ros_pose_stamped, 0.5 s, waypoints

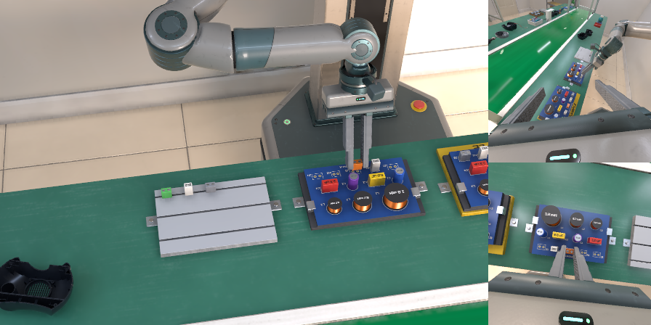R 519 -183 48, 33 0 -95, 0 -100 0, 19. L 547 191 312, 19 -79 -58, -86 -42 29, 128. Base. Camera 1511 -536 1306, -63 8 -77, 15 99 -2
right_pose: {position: {x: 0.5188, y: -0.1826, z: 0.0477}, orientation: {x: -0.986, y: 0.000, z: -0.165, w: 0.000}}
right_gripper: {position: 0.0188}
left_pose: {position: {x: 0.5469, y: 0.1905, z: 0.3120}, orientation: {x: 0.785, y: -0.415, z: 0.305, w: 0.345}}
left_gripper: {position: 0.1280}
base: {forward: 0.0000, left: 0.0000, turn_left: 0.000}

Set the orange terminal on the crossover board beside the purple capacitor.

right_pose: {position: {x: 0.5191, y: -0.1831, z: 0.0391}, orientation: {x: -0.986, y: 0.003, z: -0.167, w: -0.002}}
right_gripper: {position: 0.0000}
left_pose: {position: {x: 0.5470, y: 0.1907, z: 0.3119}, orientation: {x: 0.785, y: -0.415, z: 0.305, w: 0.345}}
base: {forward: 0.0003, left: -0.0003, turn_left: 0.000}
